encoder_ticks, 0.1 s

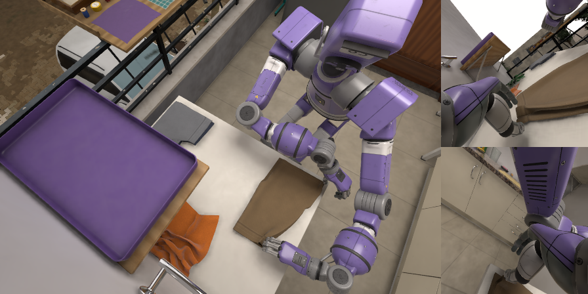R joints 97 -12 -89 102 58 -59 10, 238 293 846, 3 10 -99, -23 97 10, 40, tips 15 19 124, 21 74 125, 4 75 126, -13 75 121. L joints 64 44 -8 67 106 -80 -78, 573 306 846, 24 -43 -87, -34 80 -50, 40, tips 15 -19 124, 21 -74 125, 4 -74 125, -12 -75 121. Torso joints 350. Base. Camera 716 198 1739, -24 -32 -92, -79 62 -1
3157,1913,1031,3212,2705,1379,2161,40,15,19,124,21,74,125,4,75,126,-13,75,121,2778,2553,1953,2806,3259,1136,1163,40,15,-19,124,21,-74,125,4,-74,125,-12,-75,121,350,0,0,2048

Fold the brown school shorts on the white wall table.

3168,1919,1028,3231,2690,1404,2189,40,15,19,124,21,74,125,4,75,125,-13,75,121,2768,2568,1961,2832,3262,1139,1183,40,15,-19,124,21,-75,125,4,-75,126,-13,-75,122,350,0,0,2048
